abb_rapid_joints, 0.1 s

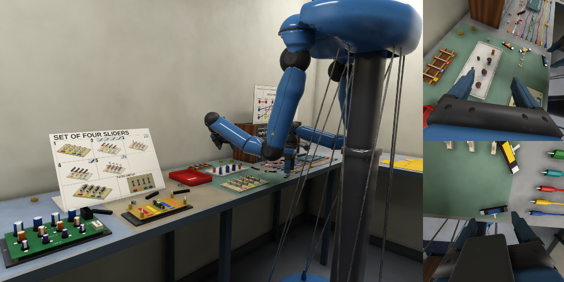R joints -31 -23 128 0 -106 14, 258 -108 44, 0 0 -100, 29 -96 0, 78. L joints 14 5 111 48 -107 110, 482 150 159, 18 -69 -70, -97 -26 0, 80. Torso joints 753. Base. Camera -473 1162 408, 72 -68 -15, -68 -73 2
T_ROB_R: MoveAbsJ [-31.0,-23.0,128.4,0.1,-105.5,14.5], vmax, fine, tool0;
T_ROB_R: g_MoveTo 77.6;
T_ROB_L: MoveAbsJ [13.6,5.3,110.7,48.3,-107.1,110.0], vmax, fine, tool0;
T_ROB_L: g_MoveTo 80.1;
Set_torso [753.1];
Set_base [0.0,0.0,0.0];

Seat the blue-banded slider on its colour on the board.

T_ROB_R: MoveAbsJ [-30.6,-23.3,126.3,0.1,-103.0,14.1], vmax, fine, tool0;
Set_base [0.0,0.1,0.0];
